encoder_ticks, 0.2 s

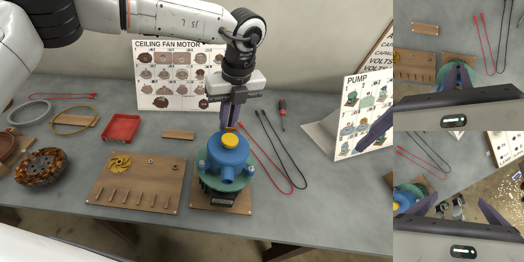R joints 107 62 -81 114 -72 108 -94, 380 -280 308, 0 0 -100, -50 -86 0, 128. L joints 109 9 -114 76 -66 76 85, 508 28 185, 0 0 -100, 42 -91 0, 12. Torso joints 372. Base. Head 15 48. Camera 146 21 560, 65 17 -74, 26 -97 0
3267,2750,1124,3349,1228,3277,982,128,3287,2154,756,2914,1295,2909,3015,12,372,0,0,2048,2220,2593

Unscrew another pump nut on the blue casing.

3267,2750,1124,3349,1228,3277,982,128,3306,2153,730,2925,1316,2890,3268,0,372,0,0,2048,2222,2592
